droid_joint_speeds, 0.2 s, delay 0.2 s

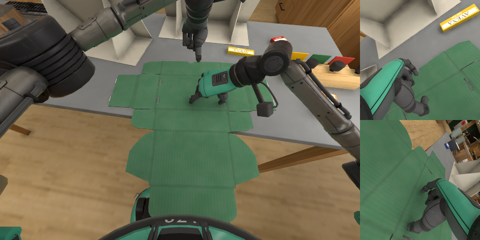R joints 43 44 -33 123 71 -76 -41, 454 -87 16, 22 0 -98, 3 100 0, 58, tips 15 -3 124, 15 96 125, 6 44 74, -10 41 66, -21 39 60. L joints 97 3 -75 61 62 -89 54, 607 -62 65, -36 1 -93, -93 2 36, 37, tips 15 -11 112, 15 -82 114, 6 -44 74, -10 -40 66, -21 -39 60. Torso joints 138. Base. Head 0 47. Camera 187 0 393, 46 0 -89, 0 -100 0

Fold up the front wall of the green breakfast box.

[0.00, 0.00, -0.01, 0.00, -0.01, 0.00, 0.01, 0.56, 0.000, 0.000, 0.000, 0.000, 0.000, 0.000, 0.000, 0.000, 0.000, 0.000, 0.000, 0.000, 0.000, 0.000, 0.000, 0.05, -0.19, -0.37, -0.50, 0.31, 0.36, -0.18, 0.62, 0.000, 0.000, 0.000, 0.000, 0.000, 0.000, 0.000, 0.000, 0.000, 0.000, 0.000, 0.000, 0.000, 0.000, 0.000, 0.001, 0.000, 0.000, 0.00, 0.00, 0.00]
